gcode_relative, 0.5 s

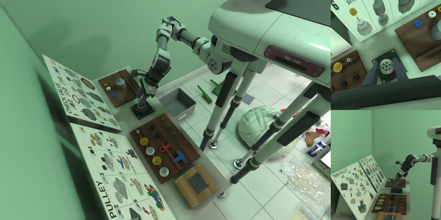R 446 359 88, 26 45 -85, 86 -50 -1, 37. Base. Camera -26 678 744, 41 -44 -80, -74 -68 -1

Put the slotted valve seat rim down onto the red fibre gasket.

G91 G1 X0.7 Y0.4 Z-6.5 A0.0 B0.0 C0.0 S31.0
